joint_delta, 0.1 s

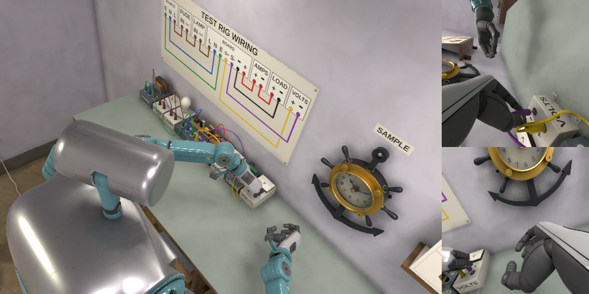R joints 43 55 -59 112 8 -31 127, 558 -162 126, 36 79 -50, 91 -42 0, 13, tips 17 27 106, 17 67 108, 6 44 74. L joints 64 15 -61 71 -116 45 121, 632 0 84, 56 -5 -83, -1 100 -6, 1, tips 15 -35 124, 16 -56 126, 6 -45 63. Torso joints 296. Base. Camera -79 -393 1136, 52 44 -73, 75 -65 13

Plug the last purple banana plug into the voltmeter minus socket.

R500500500499500500500501t500500500i500500500m500500500 L498499500495502497495499t501487496i502514495m500500500
